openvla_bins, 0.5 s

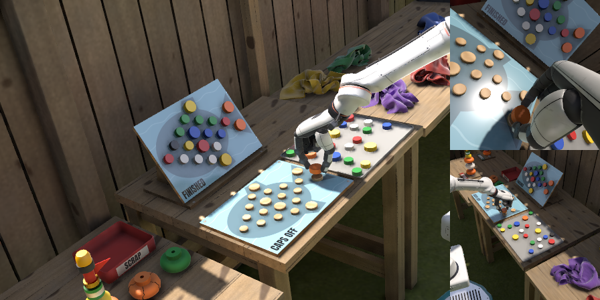R 274 47 1689, 16 86 48, -79 -18 59, 19, tips 21 39 176, 22 94 177, 9 64 89, -15 60 80, -31 59 72. Base. Camera 1764, -16 -87 -47

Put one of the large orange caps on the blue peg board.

132 147 137 128 128 128 8 128 128 128 128 128 128 128 128 128 128 128 128 128 128 128 128 128 128
